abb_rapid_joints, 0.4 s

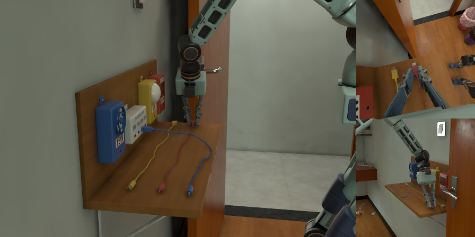R joints -20 49 -18 98 -20 36 105, 561 -58 29, 7 -42 -91, -99 -16 0, 17. Torso joints 405. Camera 204 1205 368, 30 -92 -25, -95 -31 0
MoveAbsJ [-19.8,48.5,-17.8,98.2,-20.4,35.7,105.2], vmax, fine, tool0;
g_MoveTo 16.9;
Set_torso [405.1];

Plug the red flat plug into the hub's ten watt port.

MoveAbsJ [-20.9,36.5,-16.1,104.1,-25.3,38.8,100.4], vmax, fine, tool0;
g_MoveTo 0.0;
